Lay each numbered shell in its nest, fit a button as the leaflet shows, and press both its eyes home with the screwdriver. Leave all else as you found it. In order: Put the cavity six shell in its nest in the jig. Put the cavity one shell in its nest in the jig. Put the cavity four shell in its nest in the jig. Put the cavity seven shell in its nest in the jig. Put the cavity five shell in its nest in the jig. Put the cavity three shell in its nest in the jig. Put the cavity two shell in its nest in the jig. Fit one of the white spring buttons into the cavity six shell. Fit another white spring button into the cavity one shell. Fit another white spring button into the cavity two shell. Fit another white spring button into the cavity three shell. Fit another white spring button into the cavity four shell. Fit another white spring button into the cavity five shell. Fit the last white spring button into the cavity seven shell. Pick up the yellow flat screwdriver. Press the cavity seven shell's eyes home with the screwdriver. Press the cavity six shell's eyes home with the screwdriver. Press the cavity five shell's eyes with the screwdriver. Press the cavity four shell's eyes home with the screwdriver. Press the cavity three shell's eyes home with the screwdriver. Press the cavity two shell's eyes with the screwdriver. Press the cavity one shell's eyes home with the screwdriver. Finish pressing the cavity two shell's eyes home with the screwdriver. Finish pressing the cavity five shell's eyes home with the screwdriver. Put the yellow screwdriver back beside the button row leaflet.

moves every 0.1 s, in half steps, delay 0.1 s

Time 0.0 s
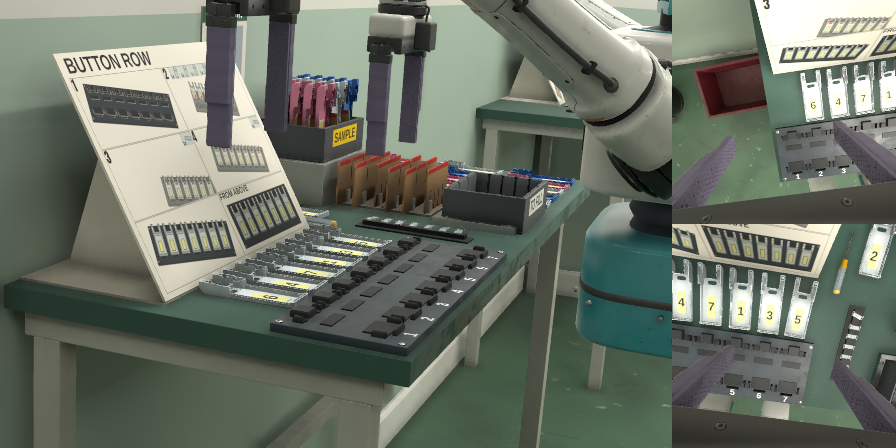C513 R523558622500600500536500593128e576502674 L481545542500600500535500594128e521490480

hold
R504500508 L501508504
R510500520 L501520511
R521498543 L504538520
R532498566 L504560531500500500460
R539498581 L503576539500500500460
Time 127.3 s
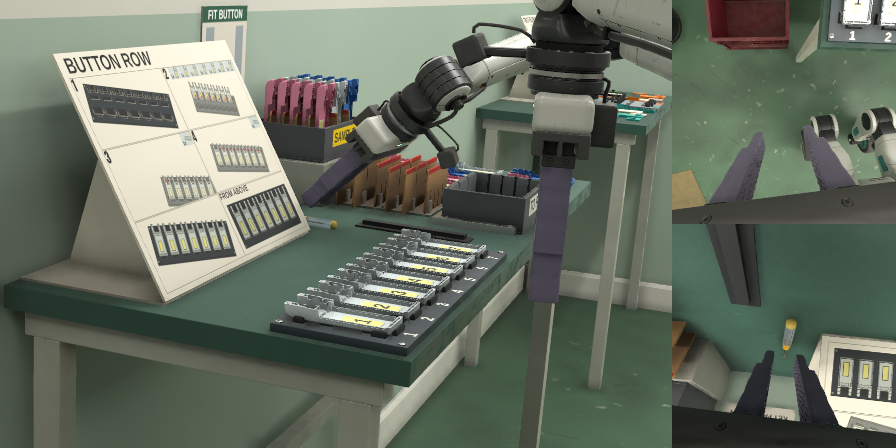C513 R496585658436571530458500409027e603516671 L551567488500600500518500598051e588511423

hold
hold
R501510498
R501518498
R498526499500498500500
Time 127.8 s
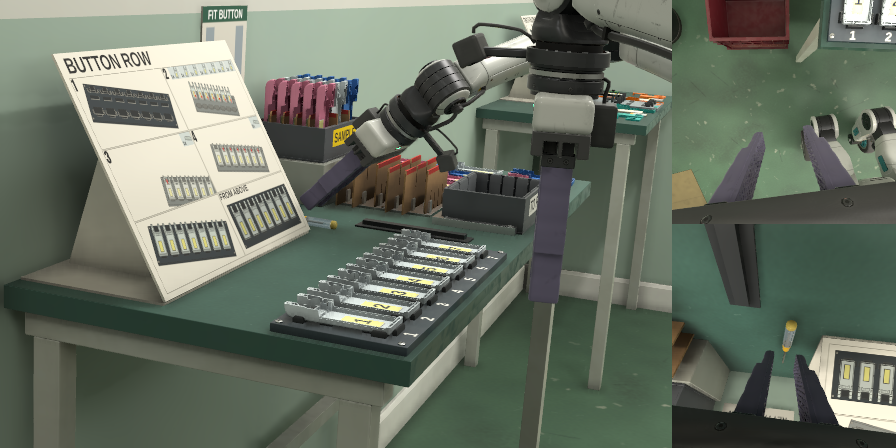C513 R496587658436571530458500409027e602517671 L551567488500600500518500598051e588511423

R498526499
R500522500
R500512500
hold
hold
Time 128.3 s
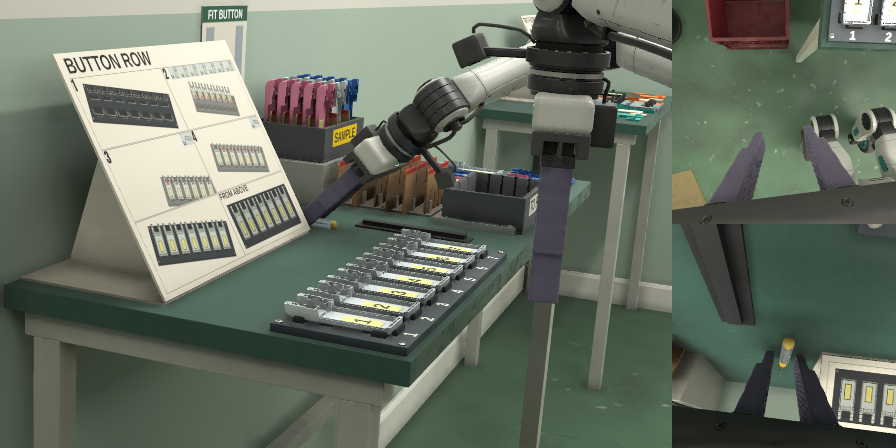C513 R496592658436570530458500409027e602519671 L551567488500600500518500598051e588511423

R500500500498500499473
hold
hold
hold
hold
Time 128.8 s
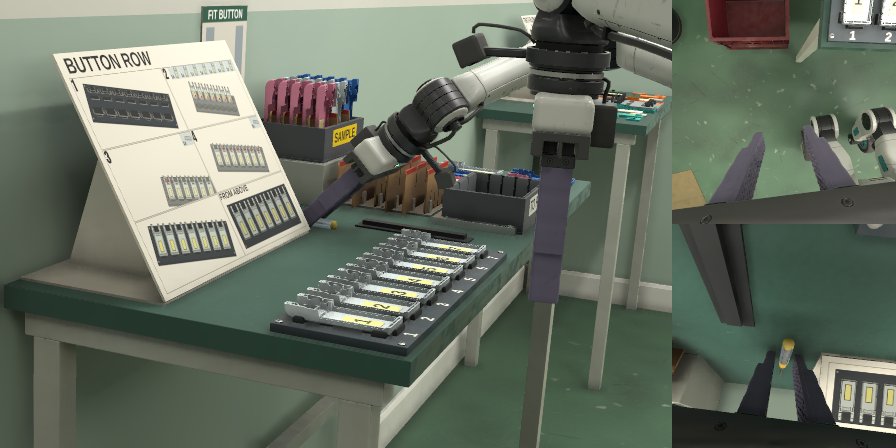C513 R496592658436571529458500409012e602519671 L551567488500600500518500598051e588511423

hold
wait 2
R500488500
R500472500
R503448497496502499500
R511430493491506495500e511464498
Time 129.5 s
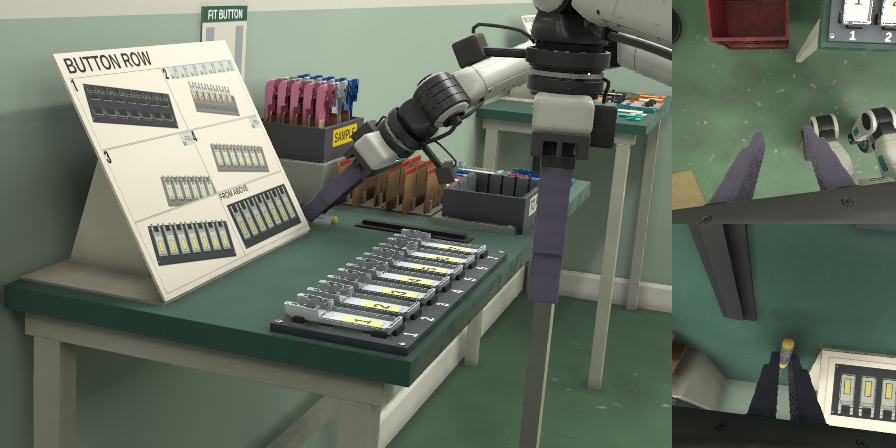C513 R496588658436571529458499409012e603517672 L551567488500600500518500598051e588511423

R522424486481516487500
R533428478469524481500
R542446470459528477500
R545464467454530474500
R546480465452530473500
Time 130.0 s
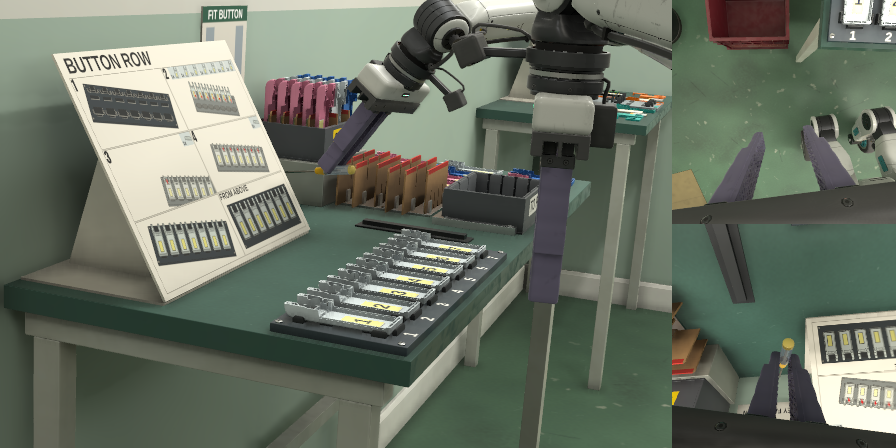C513 R504570652452586519441484421012e605508670 L551567488500600500518500598051e588511423

R547488463452530473500
R547494463452530473500
R545498463454530474500
R545500463454532474500
R545500461452532473500
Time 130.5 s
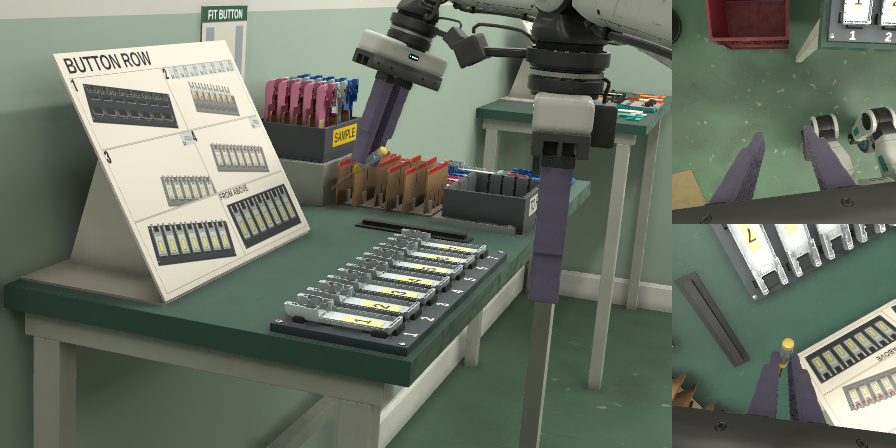C513 R517567642476596487416473452012e605510671 L551567488500600500518500598051e588511423

R543498462452530473500
R543496462454530474500e514516513
R543496462454530474500
R540494463454530474500
R538494464456528474500
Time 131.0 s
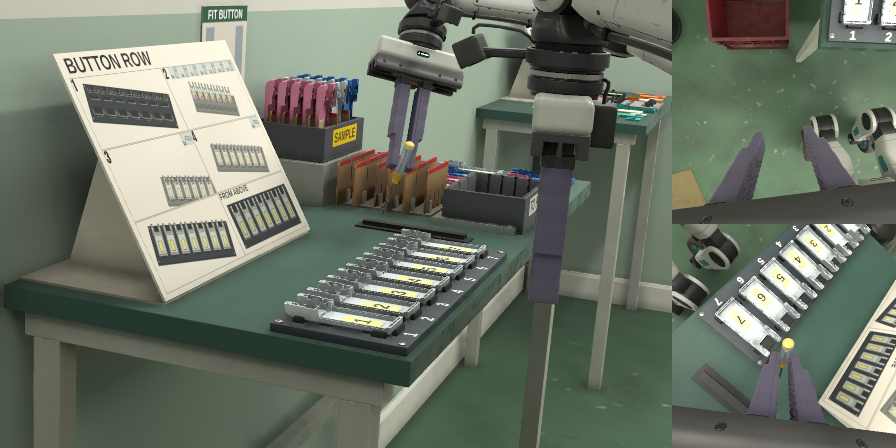C513 R529566631490586450402484491012e610516676 L551567488500600500518500598051e588511423

R532494469461524478500
R522496478472518484500
R513496486482510492500
R506498494491504497500
hold
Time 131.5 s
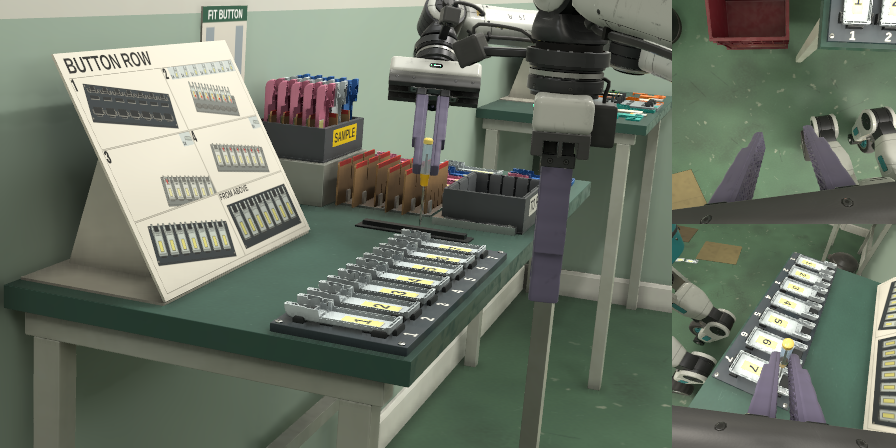C513 R535565625492571430401499510012e616521679 L551567488500600500518500598051e588511423

hold
R500500500
R500502500
R500508500
R500518500501500498500
R500522500
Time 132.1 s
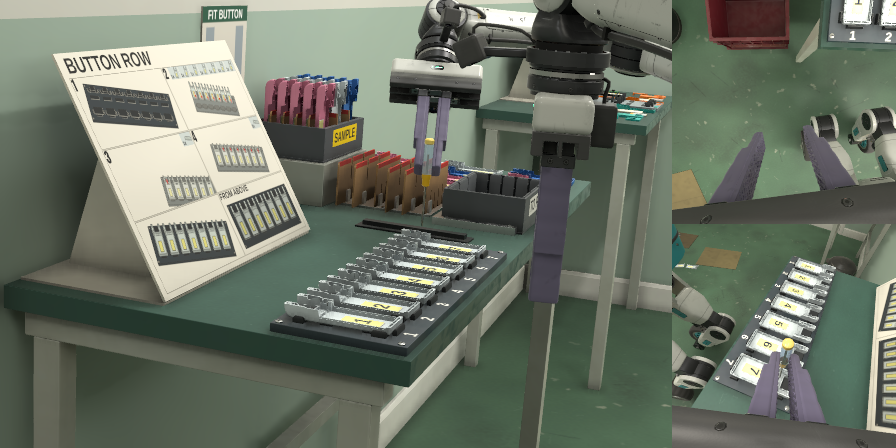C513 R536566625492570430401499510012e615522679 L551567488500600500518500598051e588511423

R500520500
R500516500
R500514500
R500514500
R500514500
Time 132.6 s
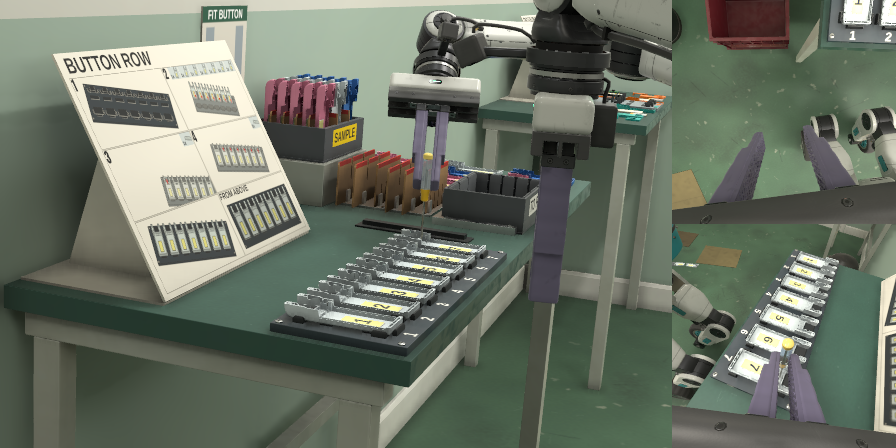C513 R535571625493571430401500510012e615523679 L551567488500600500518500598051e588511423

hold
hold
R501502496
R501494492
R501492485
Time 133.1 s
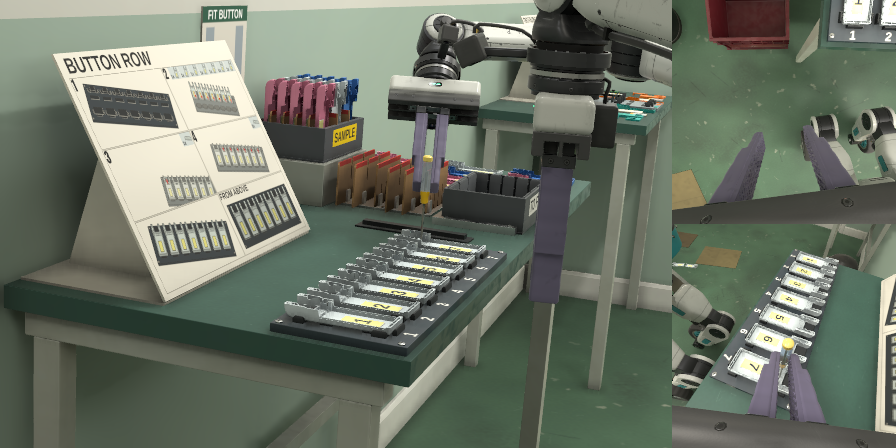C513 R536571625492570429401500511012e615523679 L551567488500600500518500598051e588511423

R500494481
R500502487
R499506496
R500510500
R500512500
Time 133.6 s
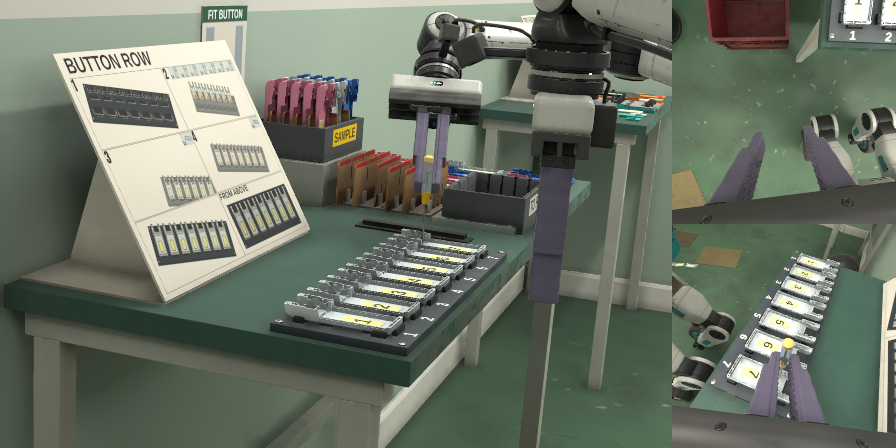C513 R536571622493571430401500510012e615523679 L551567488500600500518500598051e588511423

R502510501
hold
hold
R502500505
R504492512
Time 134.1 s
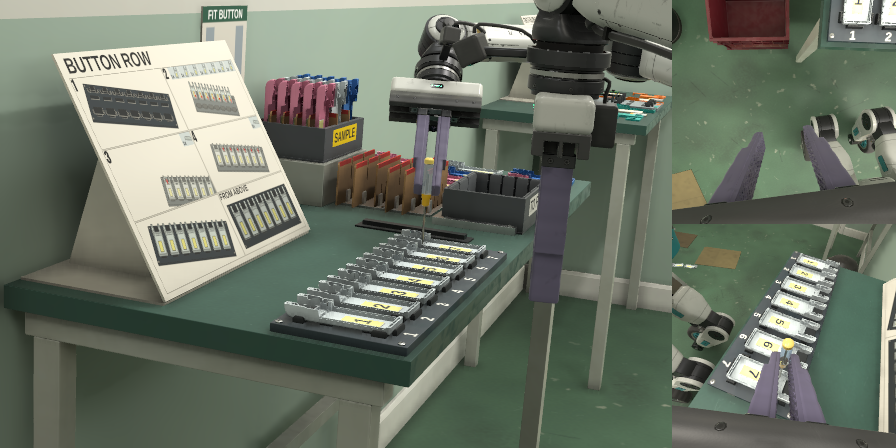C513 R536571622492570429401499510012e615523679 L551567488500600500518500598051e588511423

R509490524
R511494529
R508502520
R502508507
R499512502
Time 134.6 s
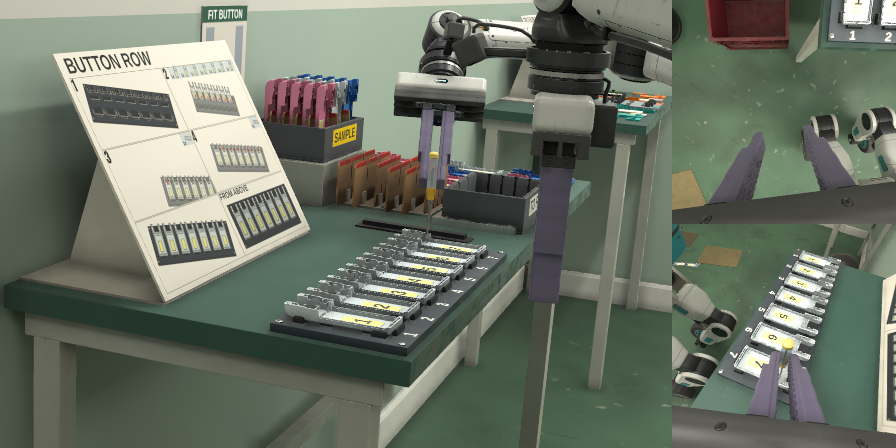C513 R538570627493571430401500510012e618524680 L551567488500600500518500598051e588511423

R500514500
hold
hold
R500494500e504490499
R498480499
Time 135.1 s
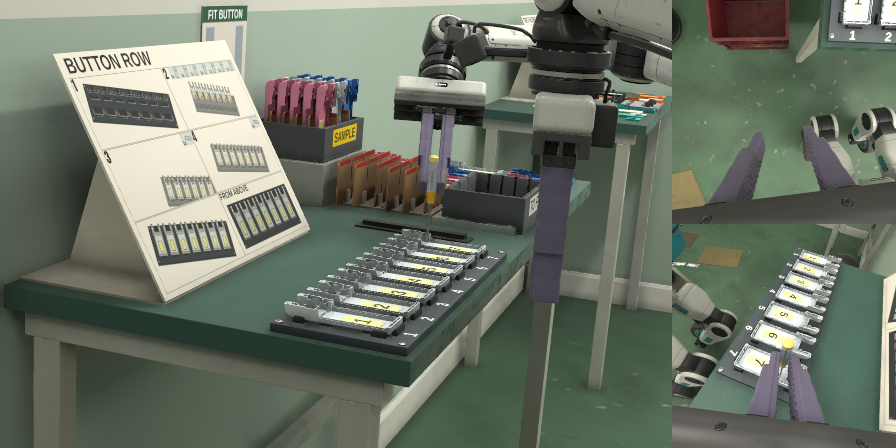C513 R538571627492570429401500510012e618523680 L551567488500600500518500598051e588511423

R496468492
R493466483
R483476462
R474490442
R470504434
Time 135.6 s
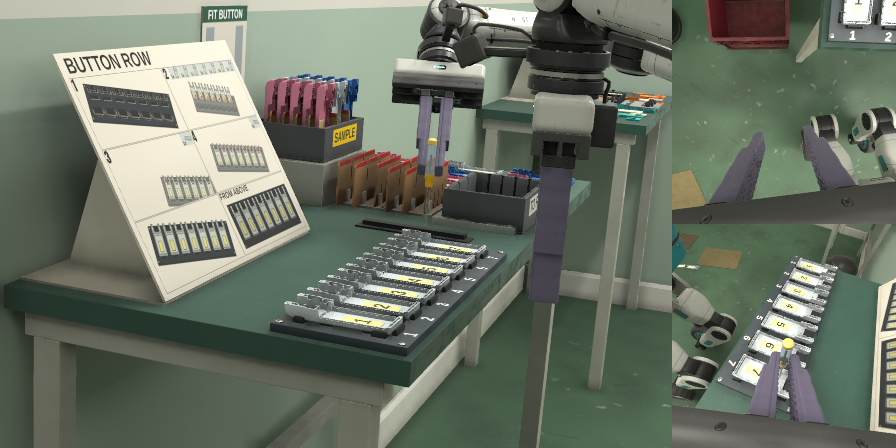C513 R535564621493571430401500510012e613520678 L551567488500600500518500598051e588511423

R473512438
R482520460
R493526485
R498524499
R502518501
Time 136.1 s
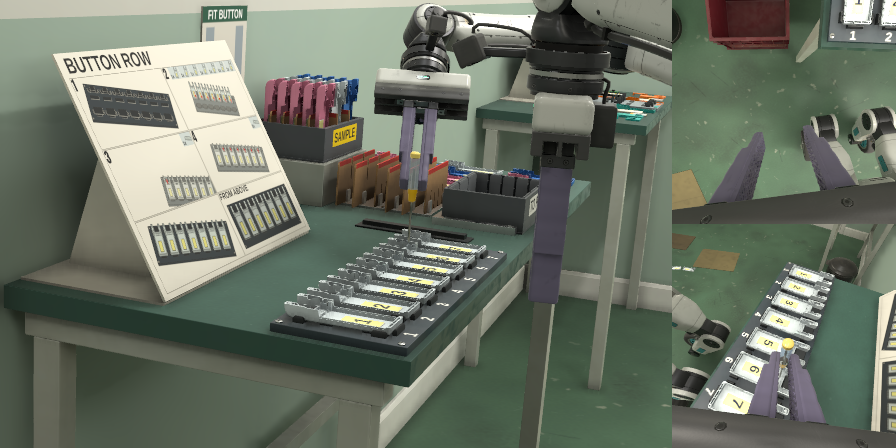C513 R530569610493571430401500510012e608521675 L551567488500600500518500598051e588511423

R500514500
R500514500
hold
hold
R501502498
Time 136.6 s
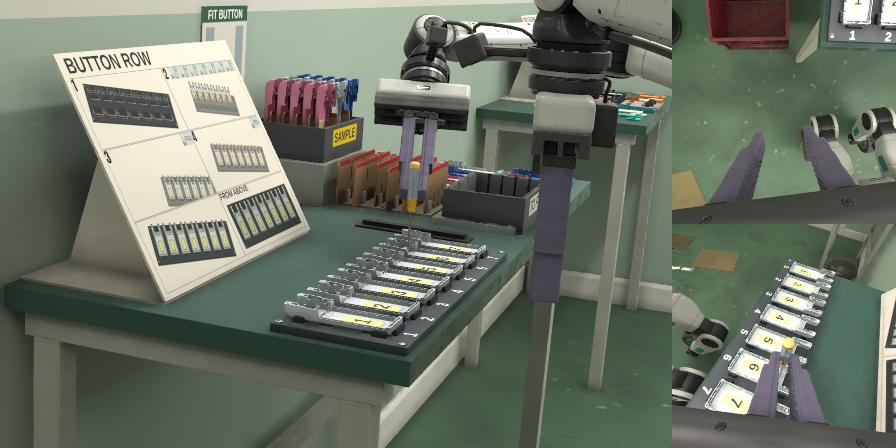C513 R530571610492570429401500510012e608522676 L551567488500600500518500598051e588511423

R500494494
R500492487
R499494485
R499502489
R499508496
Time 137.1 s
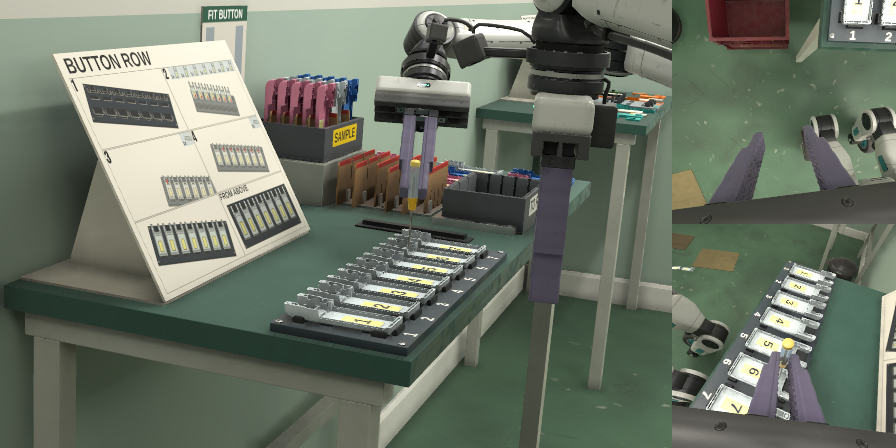C513 R530570607493571430401500510012e607521675 L551567488500600500518500598051e588511423

R500510500
R500512500
hold
hold
hold
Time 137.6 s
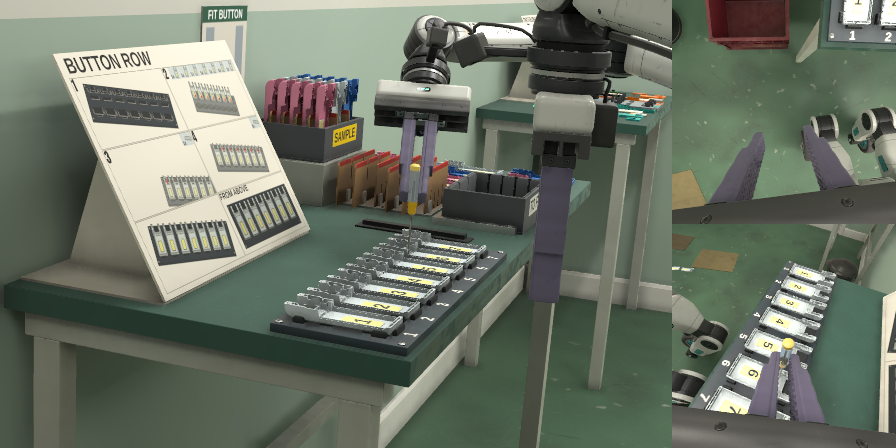C513 R530571607492570429401500510012e607522675 L551567488500600500518500598051e588511423

R502500505
R506492513
R509492524
R511494529e514494507
R508502520
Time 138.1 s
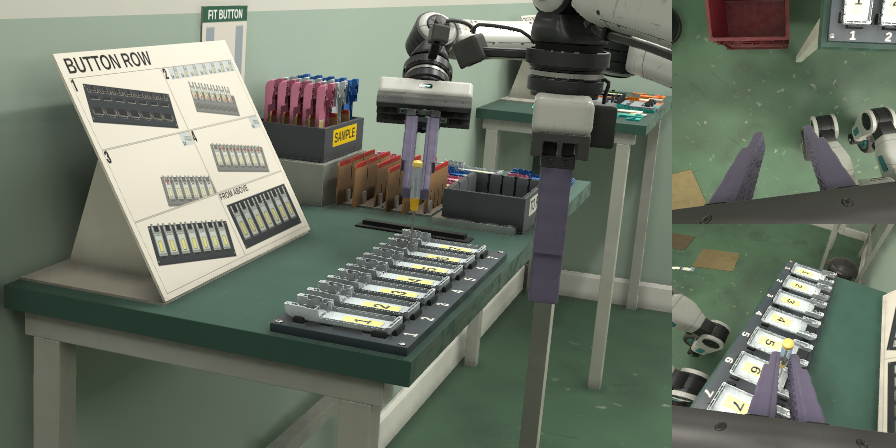C513 R531570611493571430401500510012e610521677 L551567488500600500518500598051e588511423

R502508507
R500512500
R500512500
hold
hold
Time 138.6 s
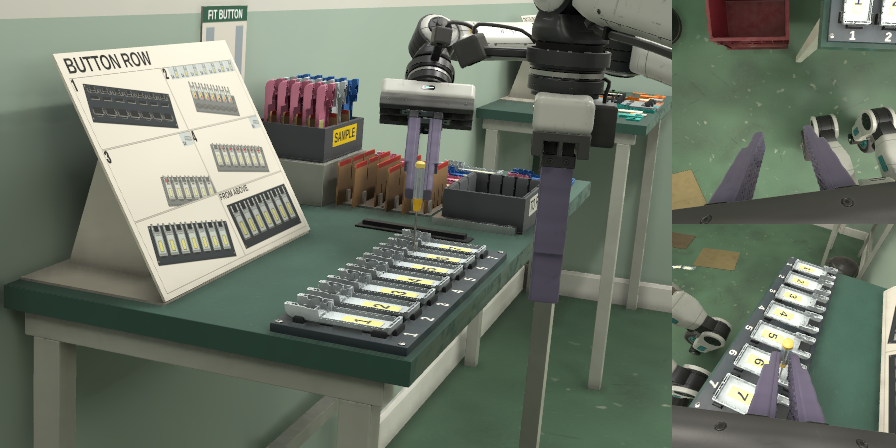C513 R532571613492570429401500510012e610522677 L551567488500600500518500598051e588511423

hold
R501494498
R499480497
R496468492
R493466483
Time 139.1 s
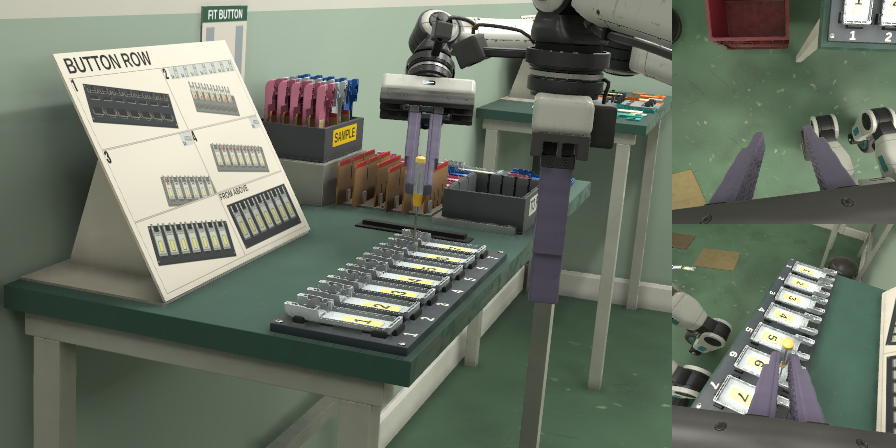C513 R532568612492571430401500511012e610520676 L551567488500600500518500598051e588511423

R483476462
R475490445
R470504434
R470512439
R481520462
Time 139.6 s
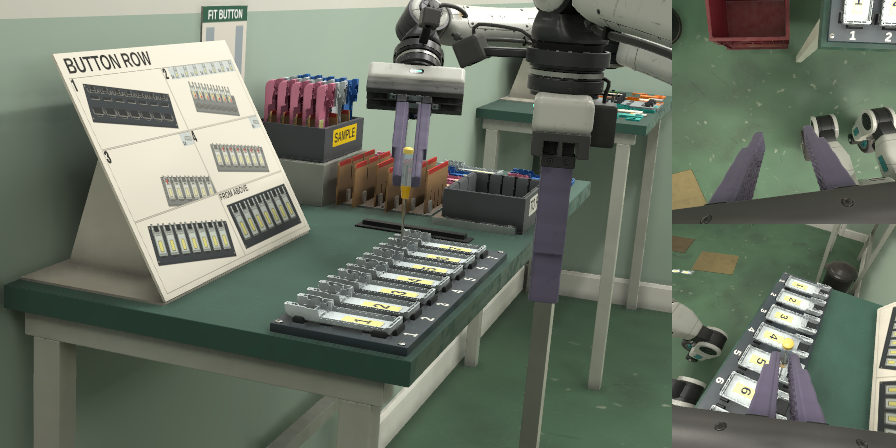C513 R525566598493571430401500510012e601518671 L551567488500600500518500598051e588511423

R494526485
R501524498
R500518500
R500516500
R500514500
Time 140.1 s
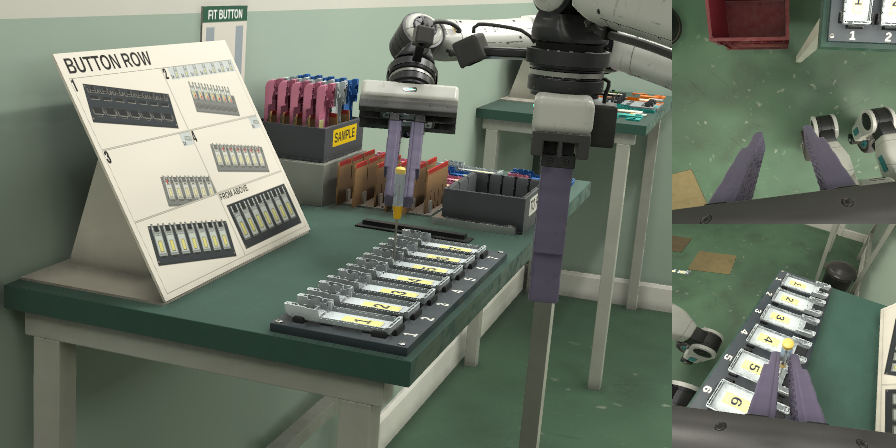C513 R525571596492570429401500510012e600521670 L551567488500600500518500598051e588511423

hold
hold
R501502498
R500494494
R500492487e498488495
R501494484e498488495
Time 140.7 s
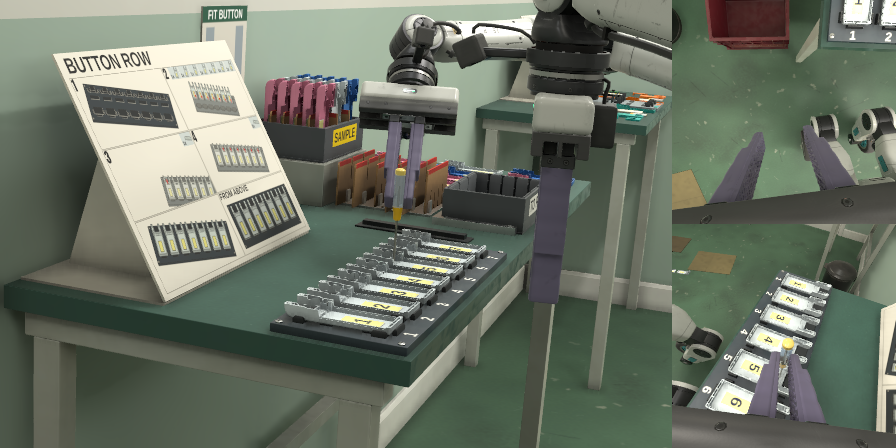C513 R525571595493571430401500510012e600520670 L551567488500600500518500598051e588511423

R501502490
R499506497
R500512500
R500512500
R500510500
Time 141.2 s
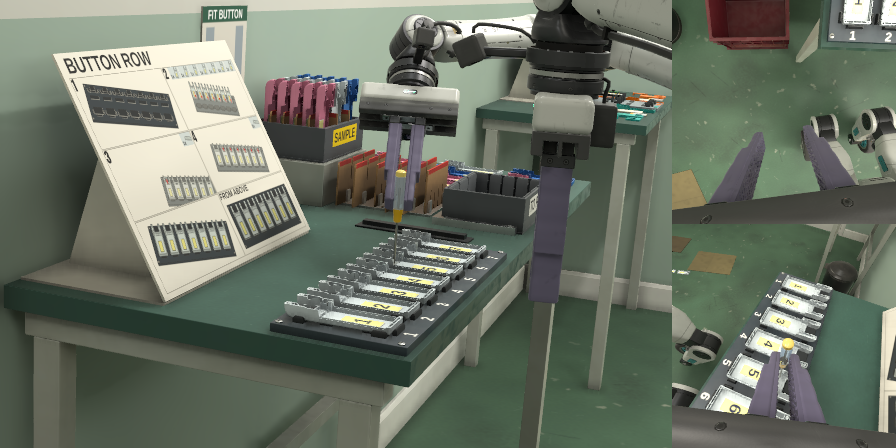C513 R525571593492570429401500510012e599520670 L551567488500600500518500598051e588511423

hold
hold
R502500505
R504492512
R509492524
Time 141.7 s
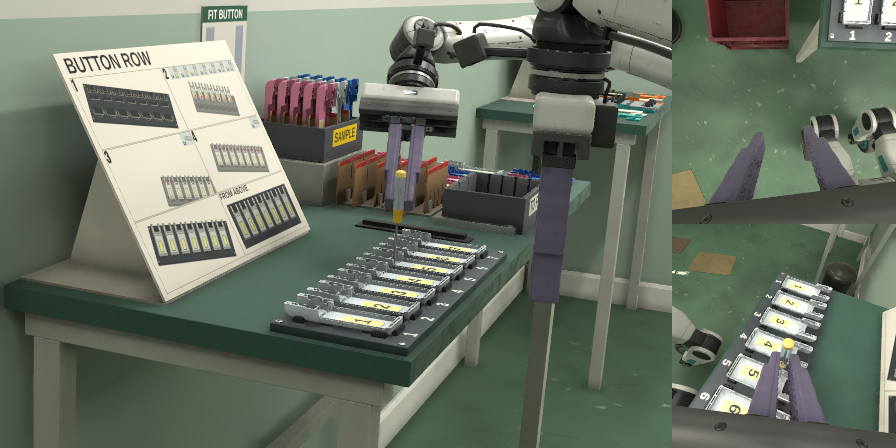C513 R525571593492570429401500510012e600520670 L551567488500600500518500598051e588511423

R513494530
R508500520
R502508507
R500512500
R500512500
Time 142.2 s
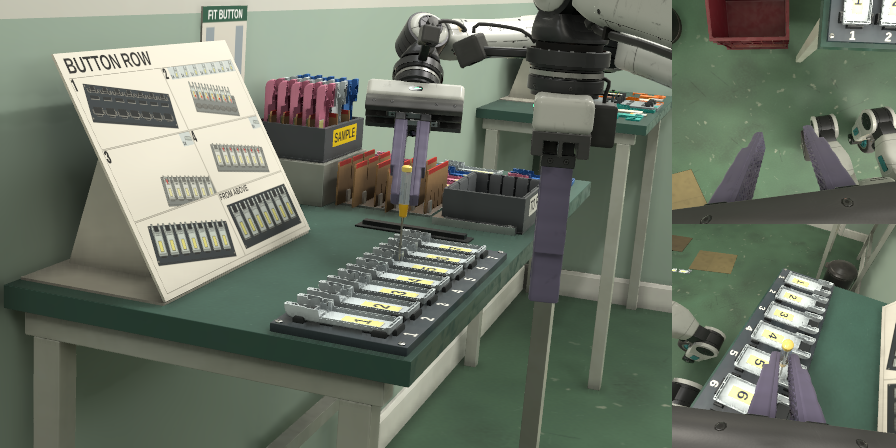C513 R527571598493571430401500510012e602520672 L551567488500600500518500598051e588511423

R500510500
hold
hold
R499496496507500498500
R497480490510500497500
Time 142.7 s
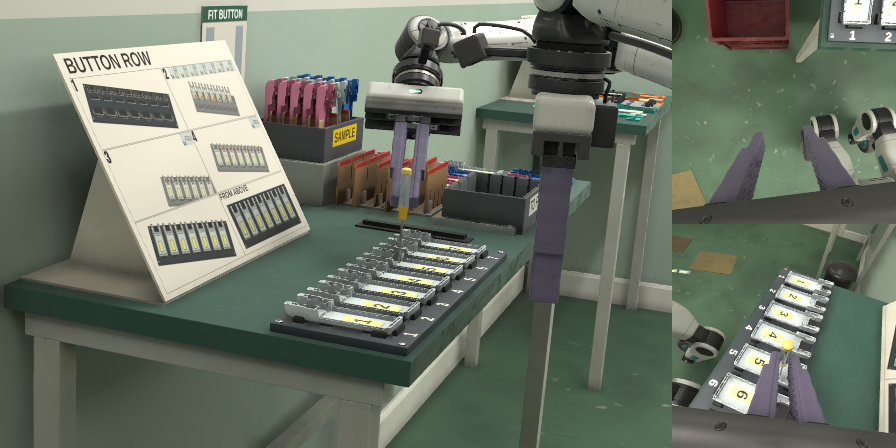C513 R527571598493571430401500510012e602520671 L551567488500600500518500598051e588511423

R496468488507500498500
R493466485
R485476465
R475490445
R470502434
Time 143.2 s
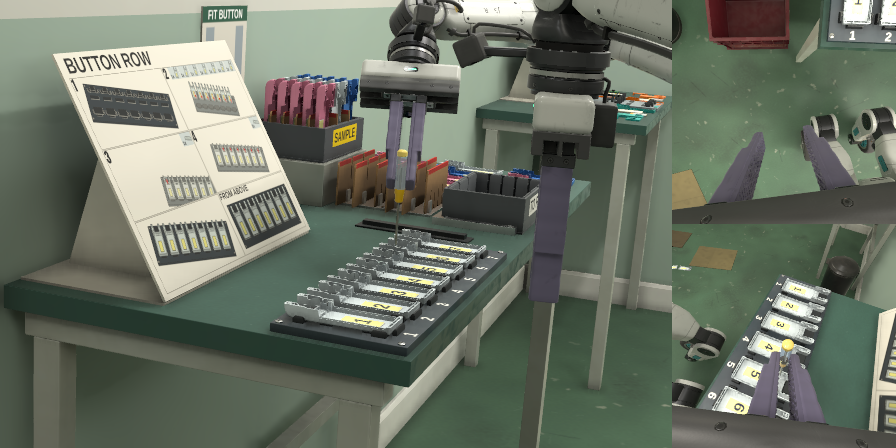C513 R523564590494574433401501510012e596515666 L551567488500600500518500598051e588511423

R472512440
R481522462
R492526487
R498522499
R501518503
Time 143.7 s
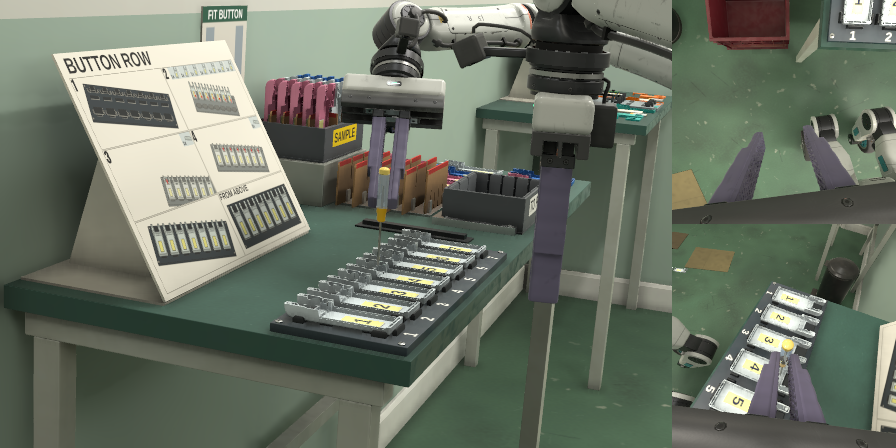C513 R519570581493574433401501510012e590517661 L551567488500600500518500598051e588511423

R500516500
R500514500
hold
hold
R501502498
R500494494
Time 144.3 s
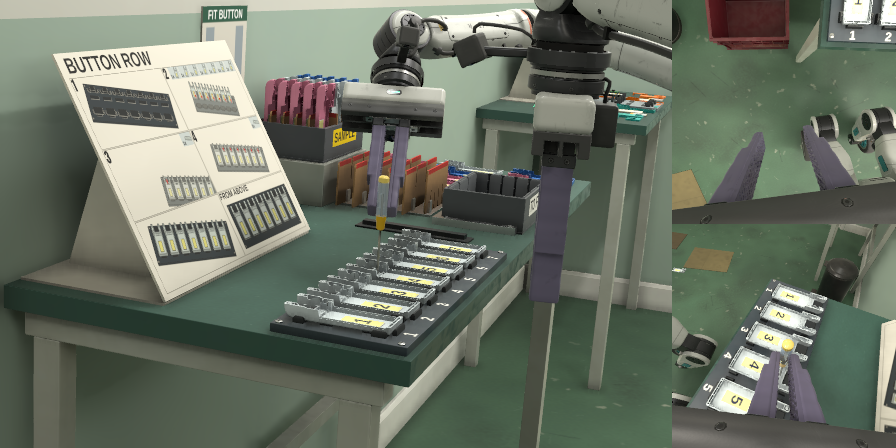C513 R519571581493573432401500511012e590518661 L551567488500600500518500598051e588511423

R501492485
R502492482
R502500488
R499508496
R500512500
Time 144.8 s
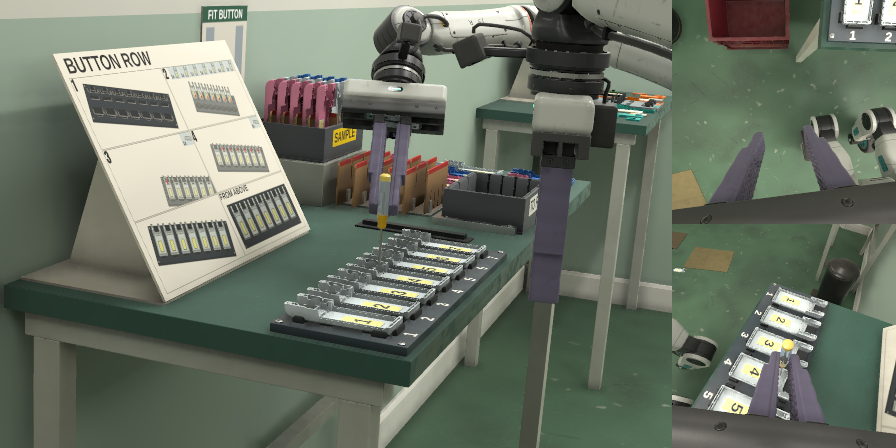C513 R519570578493574433401501510012e589517660 L551567488500600500518500598051e588511423

R500512500
R500510500
hold
hold
R502500505
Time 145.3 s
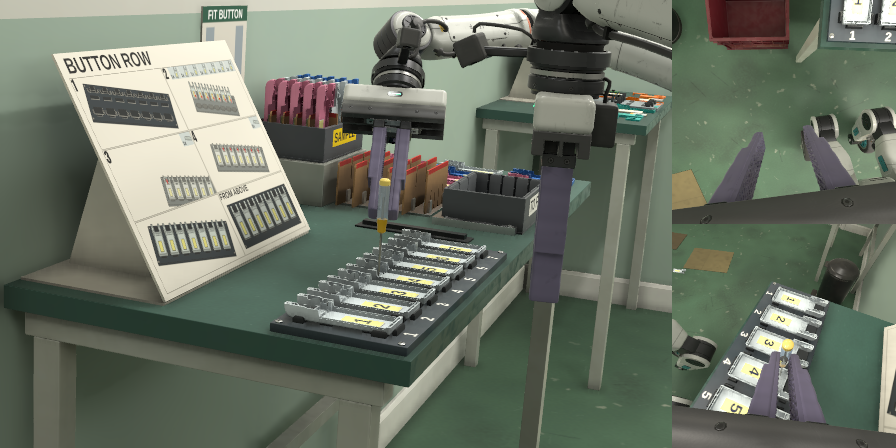C513 R519571578493573432401501511012e589518660 L551567488500600500518500598051e588511423

R504492512
R509490524
R511494529
R508502520
R502508507
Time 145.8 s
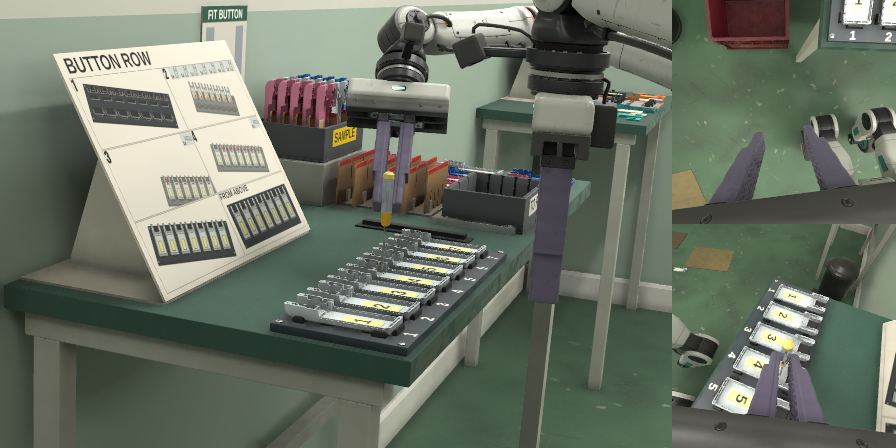C513 R521570583493574433401500511012e592517663 L551567488500600500518500598051e588511423

R500512500
R500512500e499494497
R500510500e499494497
hold
hold
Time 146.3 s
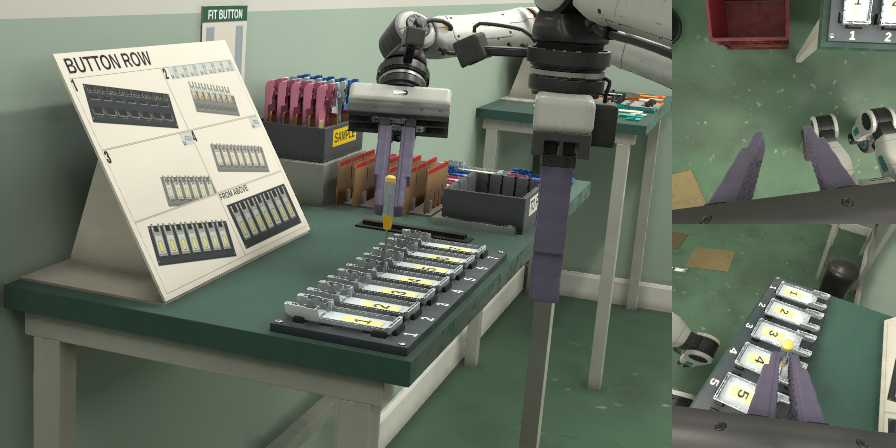C513 R521571584493573432401501511012e592517663 L551567488500600500518500598051e588511423

R500494500
R500480500
R498468493
R493466483
R481476462
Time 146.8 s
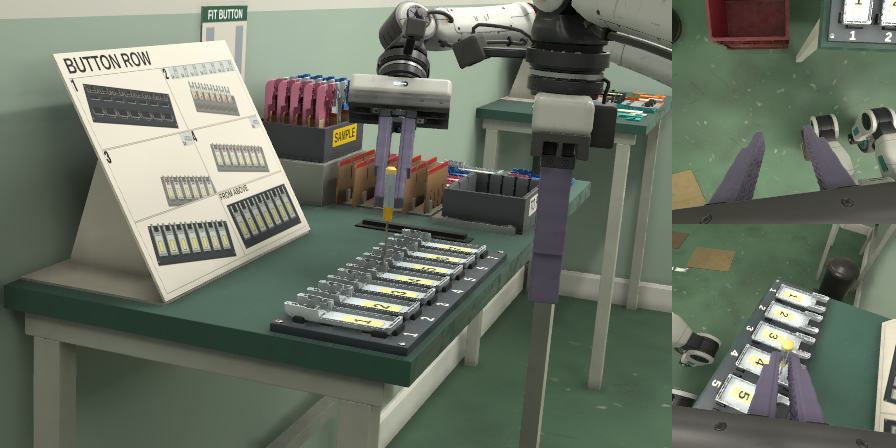C513 R521566583493574433401501510012e592514662 L551567488500600500518500598051e588511423

R473490444
R470504434
R471512437
R482522460
R493526485
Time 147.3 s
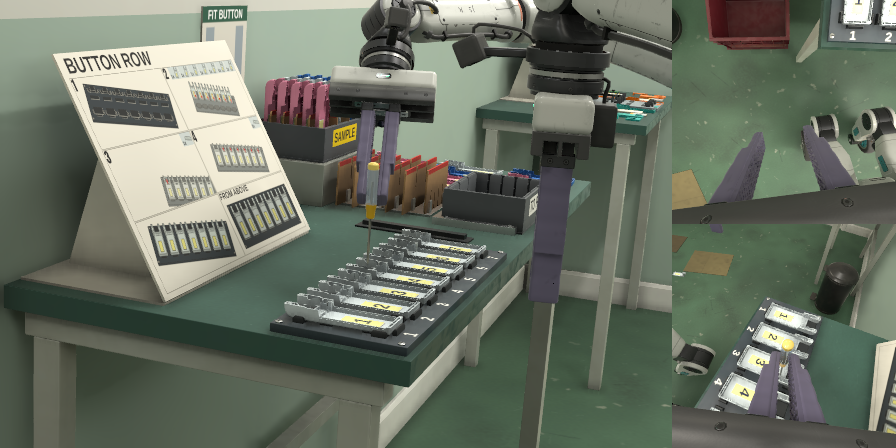C513 R514566568494574433401501510012e582514651 L551567488500600500518500598051e588511423

R498522499
R500518500
R500514500
R500514500
hold
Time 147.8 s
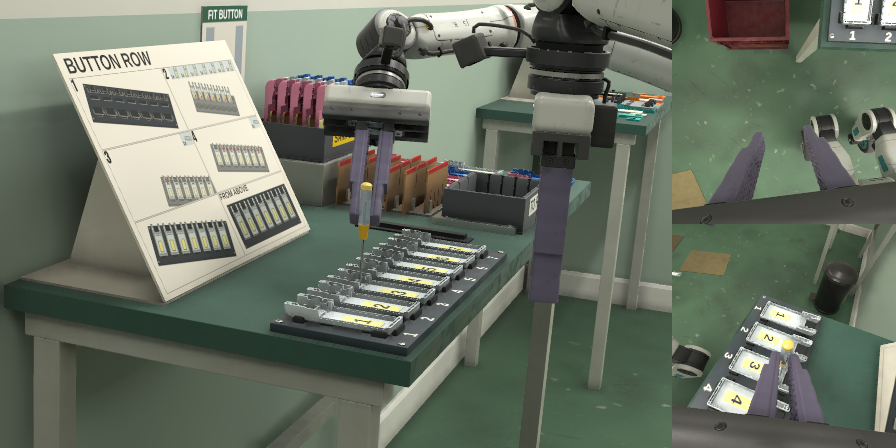C513 R513571567493573432401501511012e582516651 L551567488500600500518500598051e588511423

hold
R501502498502500501500
R502494494
R500492487
R500494483
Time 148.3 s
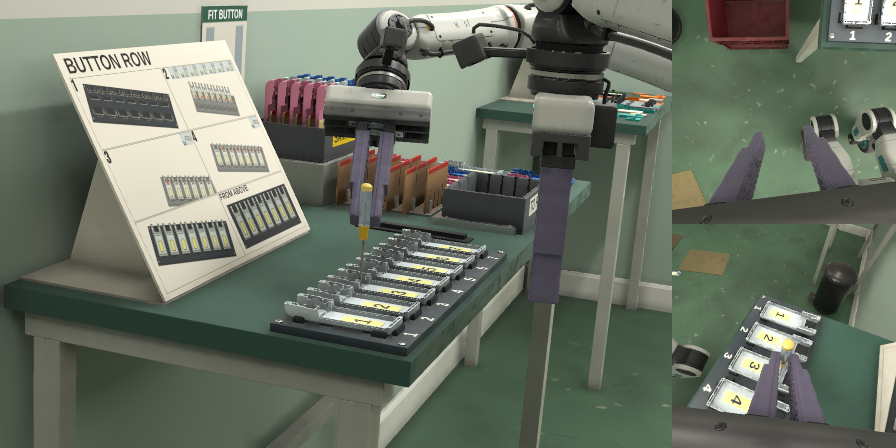C513 R514570566493574433401500511012e582516651 L551567488500600500518500598051e588511423

R499500489
R501506496
R500512500
R499514502
R499510502
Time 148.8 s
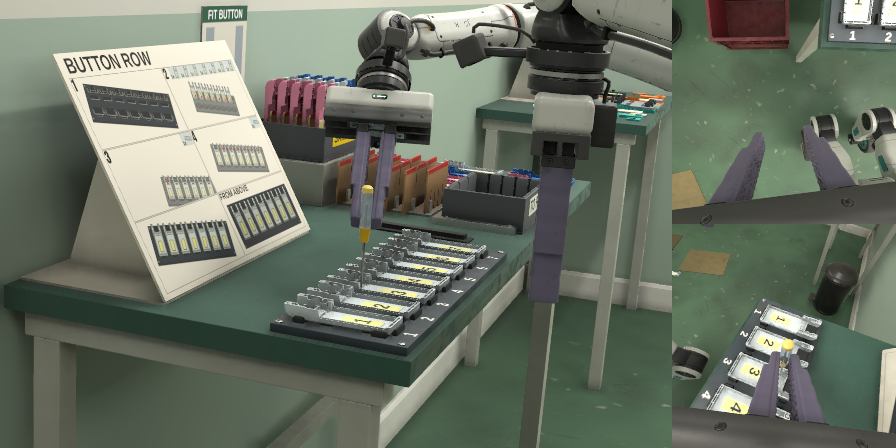C513 R514571564493573432401500511012e581516650 L551567488500600500518500598051e588511423

hold
hold
R502500507
R504492512
R507490522
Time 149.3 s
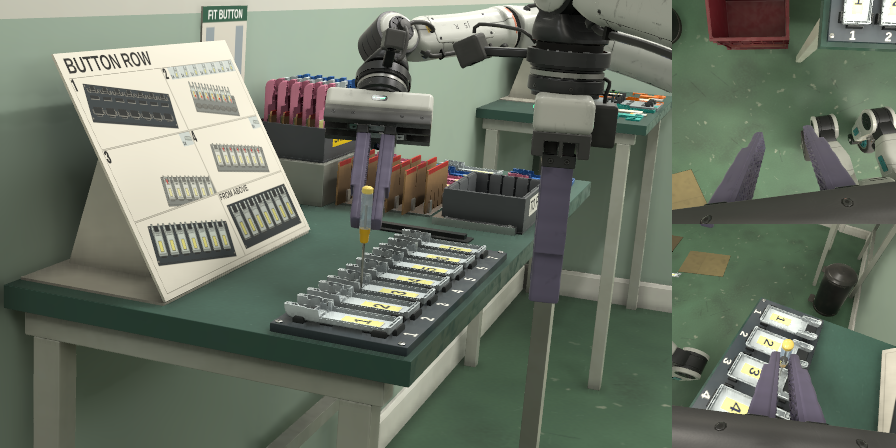C513 R514571565493573432401500511012e582516651 L551567488500600500518500598051e588511423

R509494529
R507502522
R504508508
R500512500
R500512500
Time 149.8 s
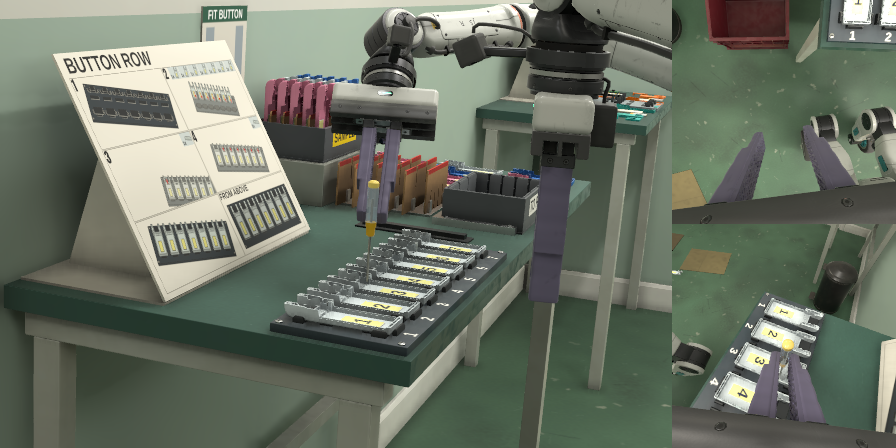C513 R515571569493574433401500511012e584516654 L551567488500600500518500598051e588511423

R500510500
hold
hold
R500494500
R500480500
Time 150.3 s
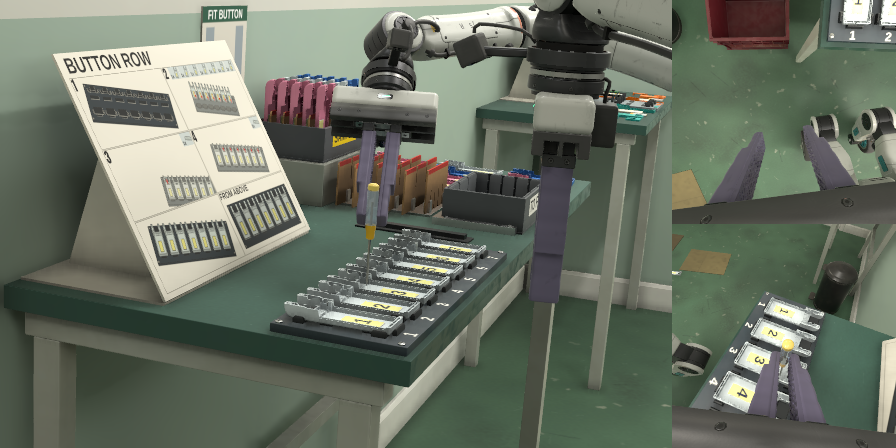C513 R515571569493573432401500511012e584516654 L551567488500600500518500598051e588511423

R496468492
R491466482
R483478462
R475490443
R470502434
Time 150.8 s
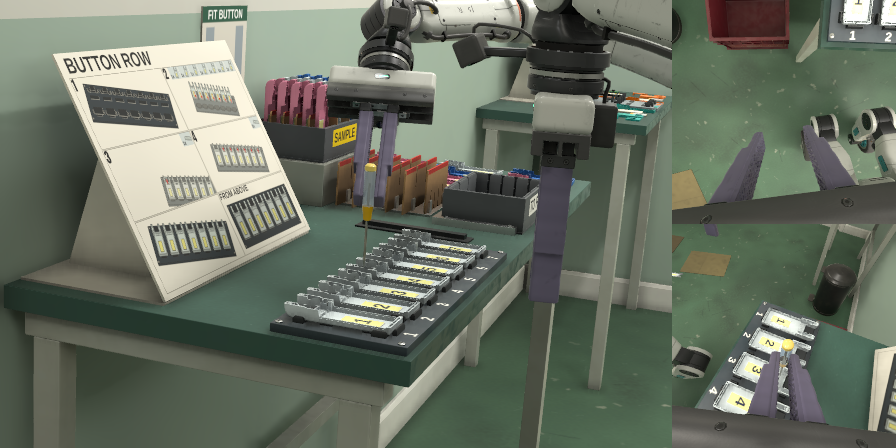C513 R513565563493574433401500510012e580513647 L551567488500600500518500598051e588511423

R470512439
R482522460
R494526485
R498522499
R499518502
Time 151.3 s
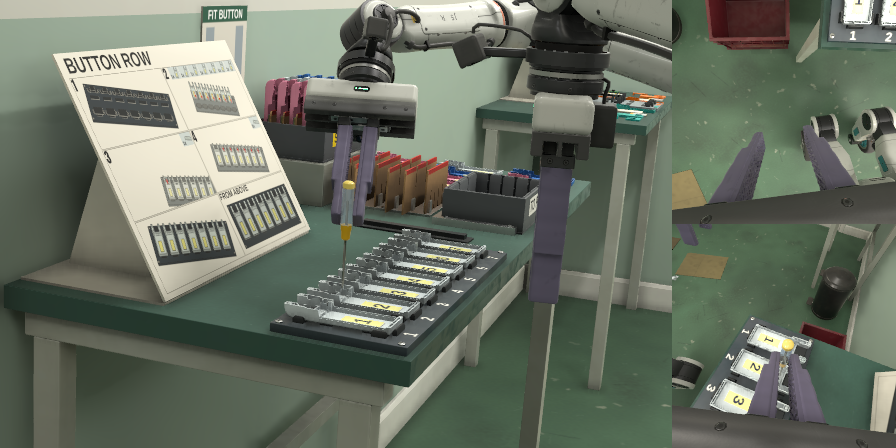C513 R508569553493574433401500511012e575516639 L551567488500600500518500598051e588511423

R500516500
R500514500
hold
hold
R501502498
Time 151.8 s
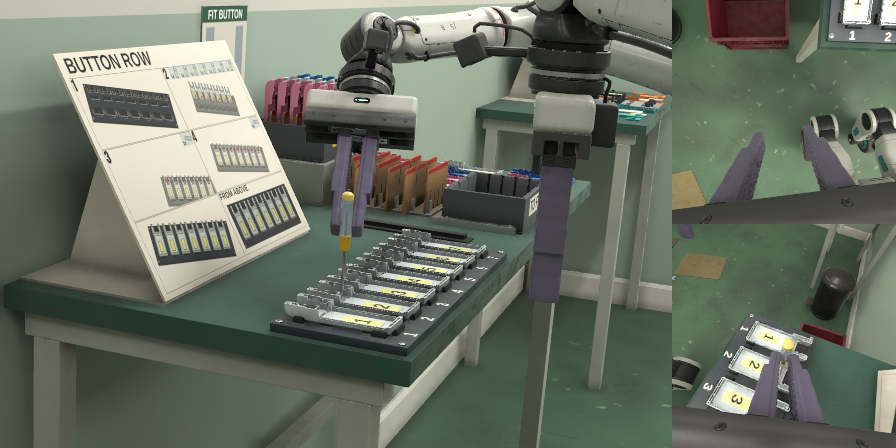C513 R508571553493573432401500511012e575517640 L551567488500600500518500598051e588511423

R500494494
R501492485
R500494483
R499502489
R499508496
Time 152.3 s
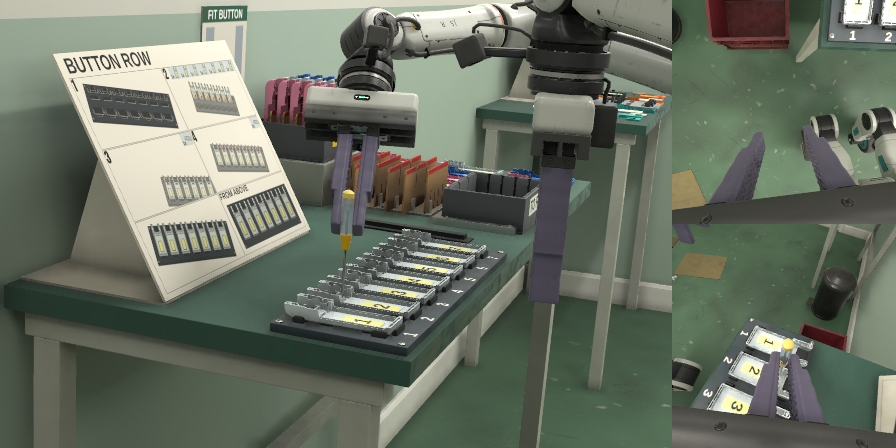C513 R508570550493574433401500511012e574516638 L551567488500600500518500598051e588511423

R500512500
R500512500
hold
hold
R502500505
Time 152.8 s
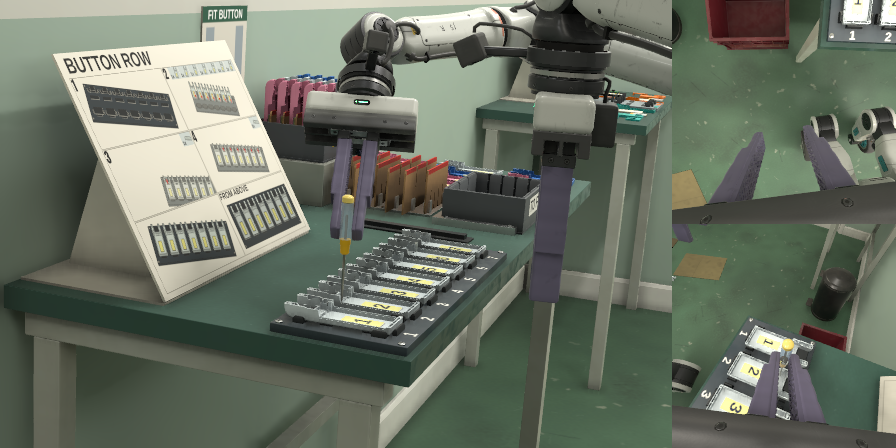C513 R508571550493573432401500511012e574517638 L551567488500600500518500598051e588511423

R506492513
R509492522
R511494529
R508502520
R502508507
